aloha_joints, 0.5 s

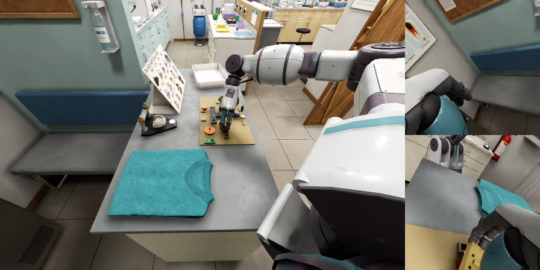R joints 109 89 -101 95 124 -87 -108, 475 -575 75, -1 -1 -100, -33 95 0, 67, tips 21 14 153, 33 102 154, 9 103 154. L joints 106 39 -45 106 61 -110 49, 721 174 467, 1 0 -100, -100 0 -1, 119, tips 22 14 152, 30 -130 154, 6 -130 154. Torso joints 486. Base. Head -47 45. Camera 168 -59 572, 48 -51 -71, -73 -68 0
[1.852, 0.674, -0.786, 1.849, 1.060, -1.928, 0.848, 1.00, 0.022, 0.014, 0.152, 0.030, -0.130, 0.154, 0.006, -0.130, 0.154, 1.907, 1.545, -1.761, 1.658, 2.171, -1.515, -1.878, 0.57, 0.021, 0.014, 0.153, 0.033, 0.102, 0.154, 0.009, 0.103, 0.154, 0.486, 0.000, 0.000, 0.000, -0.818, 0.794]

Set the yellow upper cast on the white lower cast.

[1.851, 0.674, -0.785, 1.849, 1.060, -1.927, 0.848, 1.00, 0.022, 0.014, 0.152, 0.030, -0.130, 0.154, 0.006, -0.130, 0.154, 1.893, 1.552, -1.726, 1.703, 2.198, -1.275, -1.535, 0.44, 0.023, 0.037, 0.150, 0.032, 0.091, 0.154, 0.009, 0.092, 0.152, 0.486, 0.000, 0.000, 0.000, -0.817, 0.793]
